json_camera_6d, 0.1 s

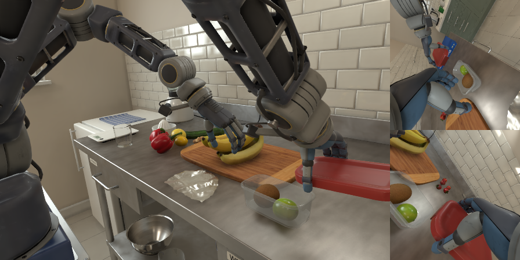R 237 81 504, 23 91 36, 68 -41 60, 81, tips 14 -11 102, 18 95 100, 4 94 103, -10 94 100. L 73 39 653, 26 86 43, -71 -13 70, 51, tips 12 -7 105, 18 -71 105, 3 -71 105, -10 -71 102. Camera 370, -8 -96 -27
{"right": {"position": [0.237, 0.081, 0.504], "rotation": [-0.693, -0.102, 0.714, 0.683, -0.412, 0.603], "gripper": 0.081, "thumb": [0.014, -0.011, 0.102], "index": [0.018, 0.095, 0.100], "middle": [0.004, 0.094, 0.103], "ring": [-0.010, 0.094, 0.100]}, "left": {"position": [0.073, 0.039, 0.653], "rotation": [-0.657, 0.487, -0.575, -0.706, -0.131, 0.696], "gripper": 0.051, "thumb": [0.012, -0.007, 0.105], "index": [0.018, -0.071, 0.105], "middle": [0.003, -0.071, 0.105], "ring": [-0.010, -0.071, 0.102]}}

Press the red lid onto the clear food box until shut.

{"right": {"position": [0.235, 0.080, 0.505], "rotation": [-0.694, -0.099, 0.713, 0.679, -0.420, 0.602], "gripper": 0.078, "thumb": [0.013, 0.037, 0.101], "index": [0.017, 0.058, 0.104], "middle": [0.005, 0.069, 0.104], "ring": [-0.010, 0.085, 0.102]}, "left": {"position": [0.036, 0.024, 0.673], "rotation": [-0.659, 0.484, -0.576, -0.706, -0.134, 0.696], "gripper": 0.051, "thumb": [0.012, -0.007, 0.105], "index": [0.018, -0.071, 0.105], "middle": [0.003, -0.072, 0.105], "ring": [-0.010, -0.071, 0.102]}}
